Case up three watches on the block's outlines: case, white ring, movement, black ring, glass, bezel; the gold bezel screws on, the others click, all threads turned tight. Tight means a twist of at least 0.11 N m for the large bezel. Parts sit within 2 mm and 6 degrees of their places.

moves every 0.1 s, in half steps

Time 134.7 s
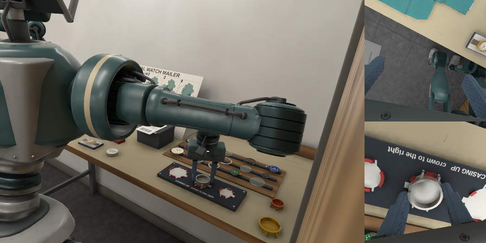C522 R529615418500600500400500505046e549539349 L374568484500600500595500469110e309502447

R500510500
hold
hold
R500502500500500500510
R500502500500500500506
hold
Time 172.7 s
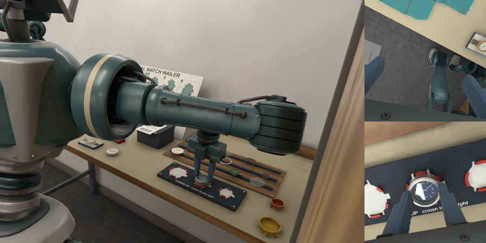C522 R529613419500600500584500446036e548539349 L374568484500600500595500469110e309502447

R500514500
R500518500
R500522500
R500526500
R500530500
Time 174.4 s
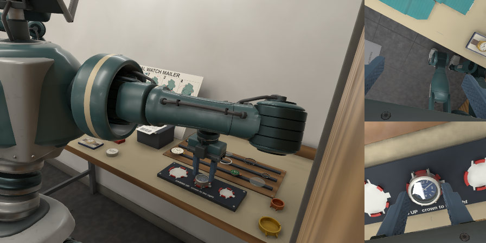C522 R529613418500600500584500446046e548538349 L374568484500600500595500469110e309502447

hold
R500502500
R500508500
R500514500
hold
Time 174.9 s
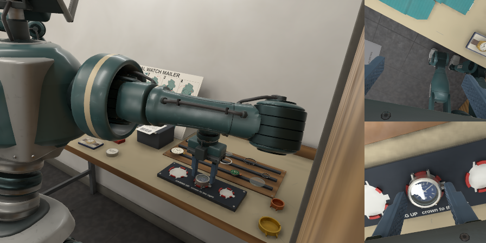C522 R529614418500600500584500446053e549539349 L374568484500600500595500469110e309502447

hold
hold
R500500500500500500491
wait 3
R500500500500500500497
hold
hold
R500498500
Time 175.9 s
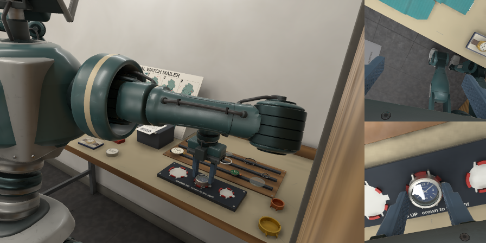C522 R529614418500600500584500446047e549539349 L374568484500600500595500469110e309502447

R500496500
R500494500
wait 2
R500500500
hold
R500504500
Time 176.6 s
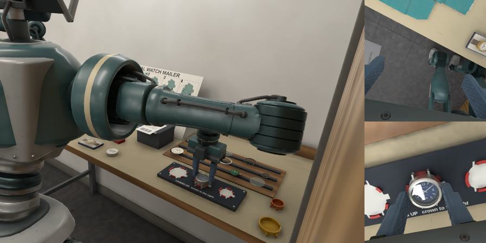C522 R529614418500600500584500446047e549539349 L374568484500600500595500469110e309502447

R500506500
hold
R500502500500500500506
hold
R500502500
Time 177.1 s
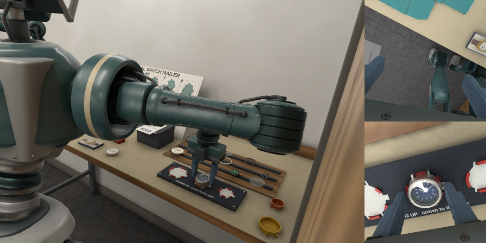C522 R529614418500600500584500446053e549539349 L374568484500600500595500469110e309502447

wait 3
R500500500502500500491
hold
R500500500500500500500
hold
R500500500
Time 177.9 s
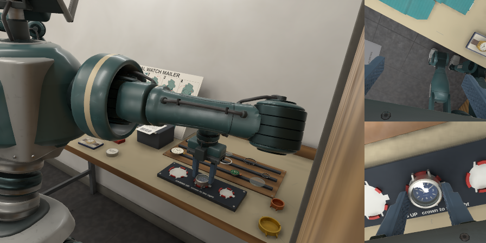C522 R529614418500600500584500446047e549539349 L374568484500600500595500469110e309502447

R500500498
R498500498
hold
hold
hold
R500502500
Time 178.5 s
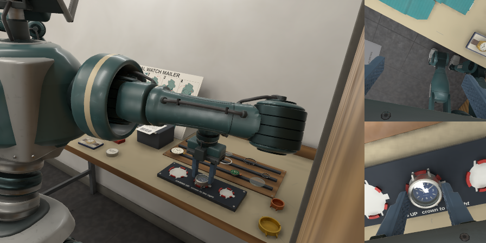C522 R528614418500600500584500446047e548538349 L374568484500600500595500469110e309502447

hold
hold
R500500500500500500510
R500500500500500500506
hold
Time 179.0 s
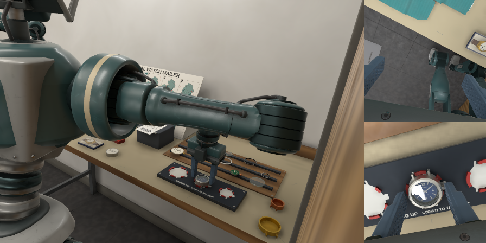C522 R528615418500600500584500446053e548538349 L374568484500600500595500469110e309502447

hold
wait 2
R500488500
R504474496500500500503e497502486
R520470480500498500500e489500465
R539474462500498500504
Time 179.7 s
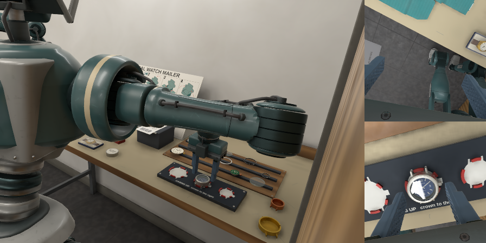C522 R530610417500600500584500447056e547539346 L374569484500600500595500469110e309502447

R559486442500496500500
R572496429500494500505
R577500423500494500500
R579500423500494500503e454490438
R579500423
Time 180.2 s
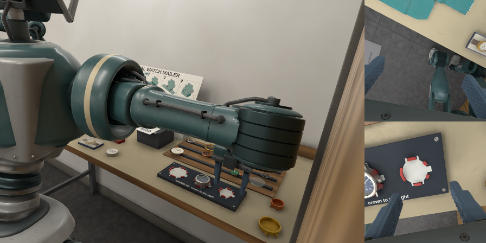C522 R546609401500600501587501450068e536534327 L374569484500600500595500469110e309502447

R579500423498494498500
R577500423498494498500
R576500425500494498500e474496474
R563506438500496500500e482504482
R546510454500496500500
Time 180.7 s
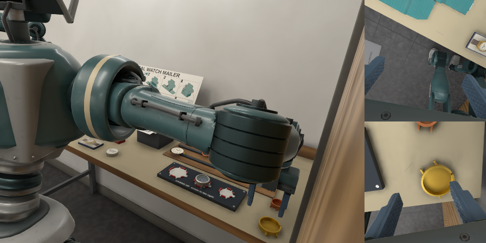C522 R567609379500600500589500454068e528533319 L374568484500600500595500469110e309502447

R524508478
hold
R500500500
hold
R500504500
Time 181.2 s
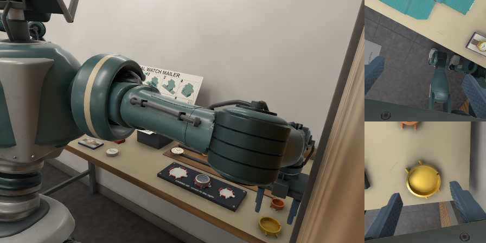C522 R570610377500600500589500455068e528533319 L374569484500600500595500469110e309502447

R498520504
R499536508500502500500
R501538506
R500534502
R500524500
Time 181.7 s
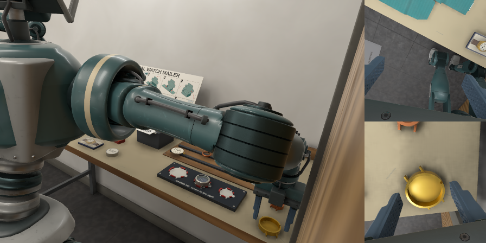C522 R570618378500600500589500454068e531534321 L374568484500600500595500469110e309502447

R500514500
R500506500
hold
hold
R500500500500500500483
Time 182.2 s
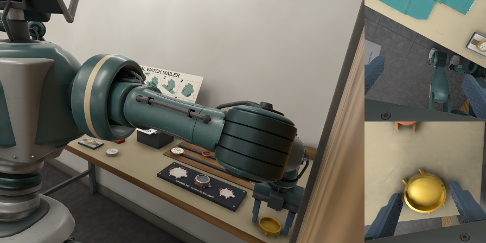C522 R570620378500600500589500454068e531534322 L374568484500600500595500469110e309502447

hold
hold
hold
hold
hold
R500486502
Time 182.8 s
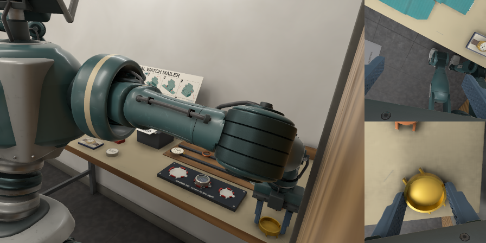C522 R570619378500600500589500454055e531534322 L374568484500600500595500469110e309502447

R496470504
R476452520500504500500e489498489
R451444541500510500500e491500491
R427460563500514500500e507500507
R411484576500518500500e522502524
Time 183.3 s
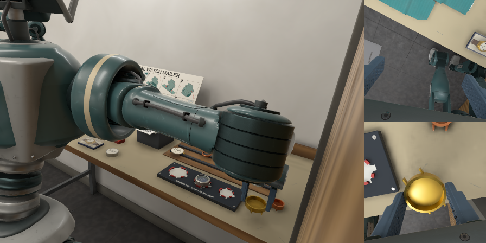C522 R559609388500600500585500448055e530533320 L374568484500600500595500469110e309502447

R403500583500520502500e533508535
R403502583500520502500
R403500583500520502500
R403500581500520502500
R403500583500520500500
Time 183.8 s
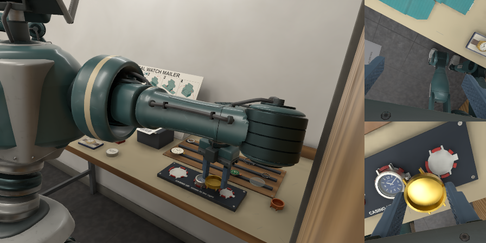C522 R534609409500600500575500433055e542536335 L374568484500600500595500469110e309503447

R405500583500520500500
R403500583500520500500
R407502579500520502500
R422510565502516502500e522520614
R444522547502512502500e510512587
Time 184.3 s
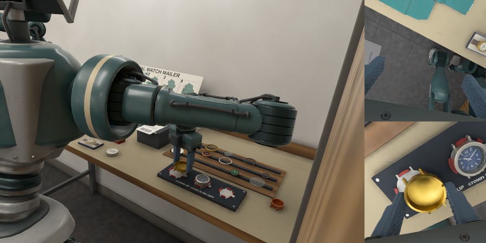C522 R511610429500600500563500423055e552543366 L374568484500600500595500469110e309502447

R472526525
R491524507500504500500
hold
R502504500500500500500
R502500500
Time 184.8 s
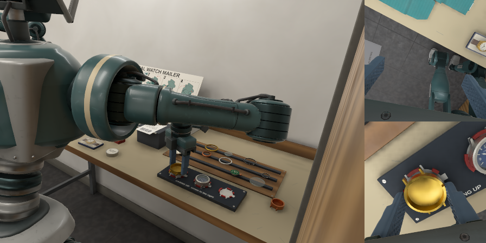C522 R509615431500600500561500421055e553544372 L374568484500600500595500469110e309502447

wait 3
R502498502
hold
hold
R500500500
hold
hold
R498500498
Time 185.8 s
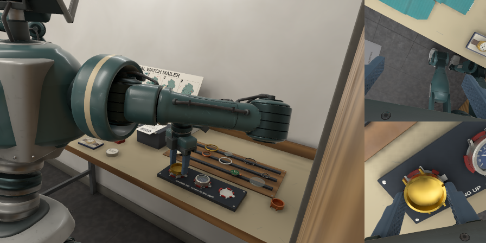C522 R509614431500600500561500421055e553544372 L374568484500600500595500469110e309502447

R496500496
R498500498
hold
R502500502
hold
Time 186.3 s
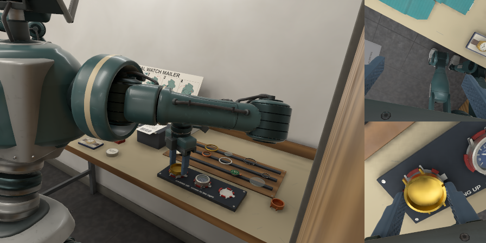C522 R509615431500600500561500421055e553544372 L374568484500600500595500469110e309502447

hold
hold
R500504500
R500510500
R500512500
R500510500
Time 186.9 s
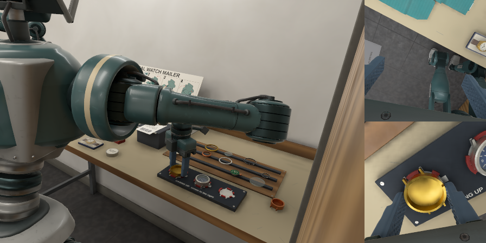C522 R509616431500600500561500421055e553545372 L374568484500600500595500469110e309502447

hold
hold
R500504500500500500510
R500504500500500500505
hold
hold
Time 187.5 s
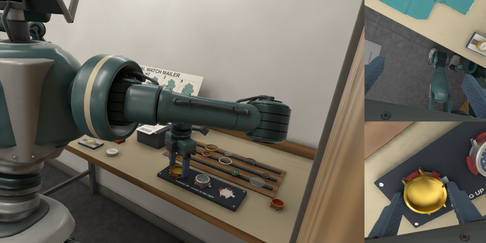C522 R509617431500600500561500421060e553545373 L374568484500600500595500469110e309502447

hold
R500502500
R500504500
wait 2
R500490500
R504476502
R525464514500494500500
R551464528500488500497
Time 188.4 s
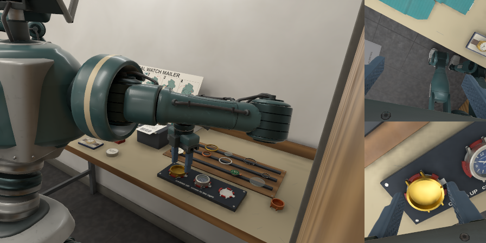C522 R512612433500600500564500423060e553544371 L374569484500600500595500469110e309502447

R576478543500484500500
R595492554500480500500
R600500557500478500500
R602500557502476500500
R601500555502476498500
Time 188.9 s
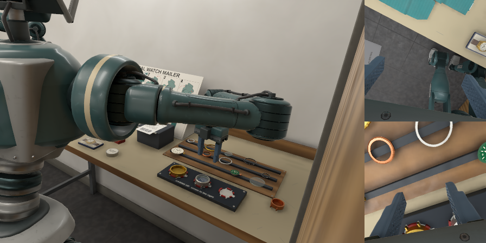C522 R537610446499600500577501436057e553543373 L374568484500600500595500469110e309502447

R597502553500478498497
R583510547500482498497
R559518535500486498500
R532516517e499496516
Re500492504
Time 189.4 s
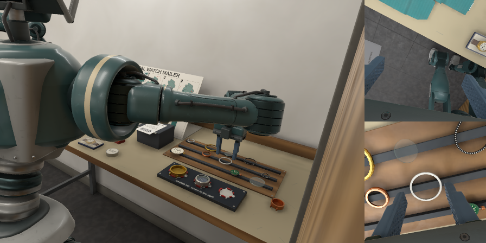C522 R553612455500600499584500446054e553544382 L374569484500600500595500469110e309502447

R502500500502500500500
hold
R500500500
R498502500
R500512500
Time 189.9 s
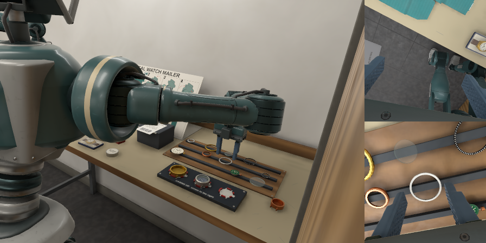C522 R553613455500600500584500446054e553544381 L374568484500600500595500469110e309503447

R500522498
R502524498
R500520500
R500514500
R500510500
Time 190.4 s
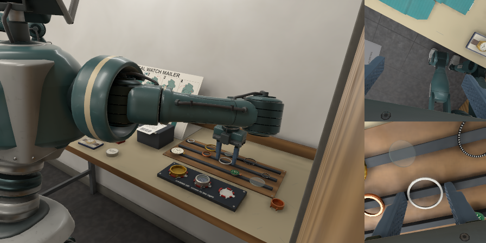C522 R553618455500600500584500446054e553545382 L374568484500600500595500469110e309503447

hold
hold
R500504500500500500490
hold
hold
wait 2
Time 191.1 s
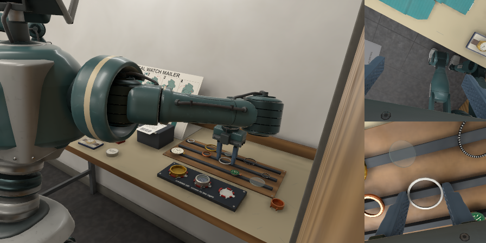C522 R553618455500600500584500446048e553545382 L374569484500600500595500469110e309503447

R500504498500500500495
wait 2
R500490498
R496478496
R475468488
R449470474
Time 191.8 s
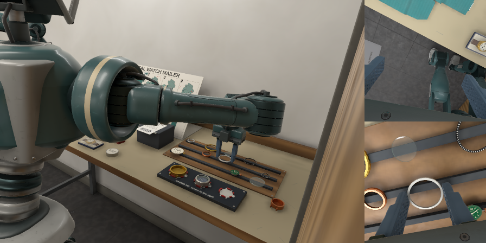C522 R551614454500600500584500446048e553544380 L374569484500600500595500469110e309503447

R424480459
R409492448
R399500445498500502500
R399502445
R396500443
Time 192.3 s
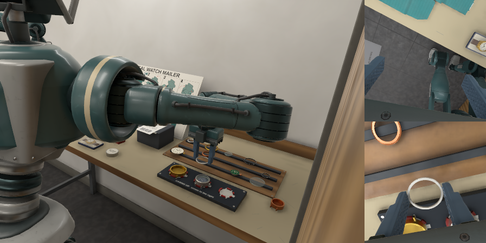C522 R527611441500600500584500446048e553544372 L374568484500600500595500469110e309503447

R401500445
R420500455
R443500469
R468500485
hold
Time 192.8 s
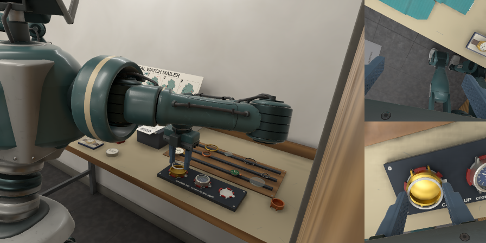C522 R509611431500600500584500446048e553544372 L374568484500600500595500469110e309503447

hold
hold
R500500500
R500502500
R500512498
R502522498
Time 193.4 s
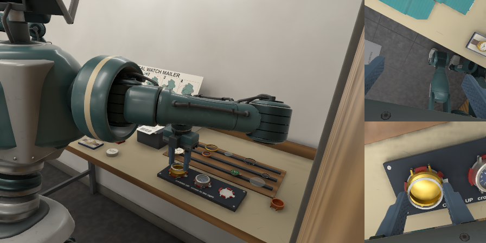C522 R509613431500600500584500446048e553545372 L374568484500600500595500469110e309503447

R502518500
hold
hold
hold
R500500500500500500510
R500500500500500500507
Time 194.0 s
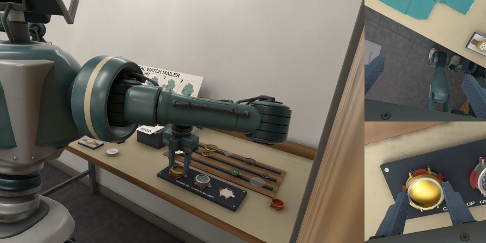C522 R509615431500600500584500446052e553545372 L374568484500600500595500469110e309503447

hold
hold
hold
hold
R500486500
R500474504500504500500
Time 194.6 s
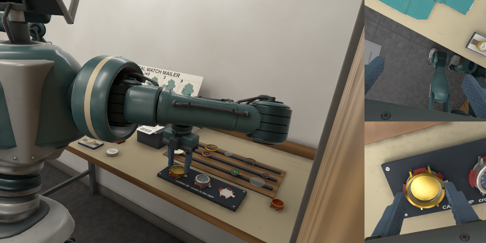C522 R509613431500600500584500446055e553545372 L374568484500600500595500469110e309503447

R499474528500522500500e501488528
R495484555500544500500e499498556
R494494585500568500500e495506583
R491500601500584500500e489510597
R492500613500592500500
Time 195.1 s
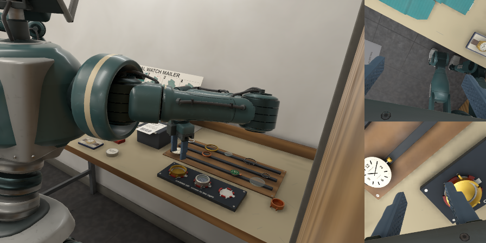C522 R508610450500600500544500410055e552545387 L374568484500600500595500469110e309502447

R492502609500592500500
R494510589500576500500
R496518563500554500500
R497514532502528500500
hold
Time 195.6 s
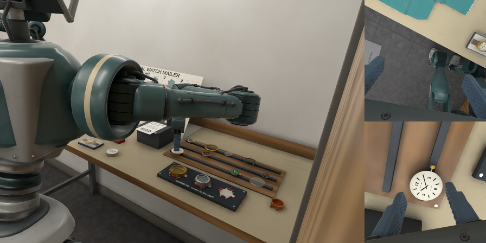C522 R506612467500600500495500400055e547548405 L374569484500600500595500469110e309502447

hold
R502500500
R502502500500500500500
R504510498
R503516494500498500500
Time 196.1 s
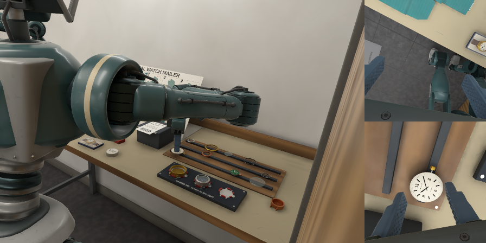C522 R507614467500600500496500400055e547549404 L374568484500600500595500469110e309502447

R504520496
R500520498
R500514500
hold
hold
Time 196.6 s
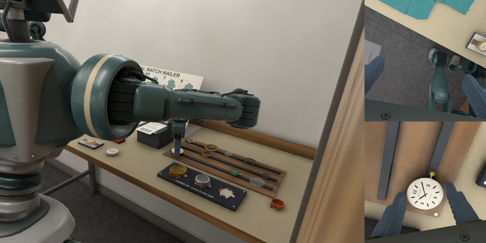C522 R507617467500600500496500400055e547550404 L374568484500600500595500469110e309502447

R500500500500500500489
hold
hold
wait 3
R500486500
R500472496
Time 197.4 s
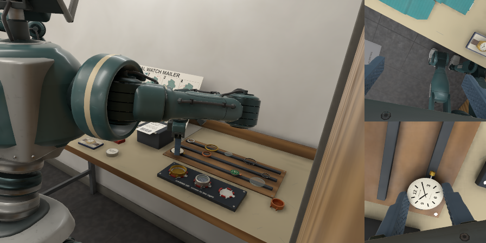C522 R507617466500600500496500400048e547550404 L374568484500600500595500469110e309502447

R502468474
R503474445
R505484417
R505494399
R506500391e518486406
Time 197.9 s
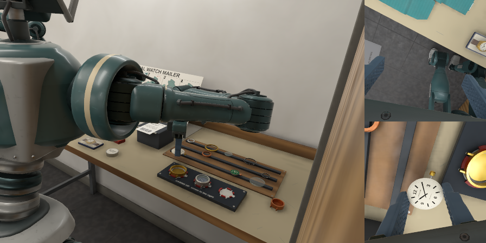C522 R508611451500600501497501400048e551547390 L374569484500600500595500469110e309502447

R507500395e512480407
R504500415
R502500438
R501500468
R501500490
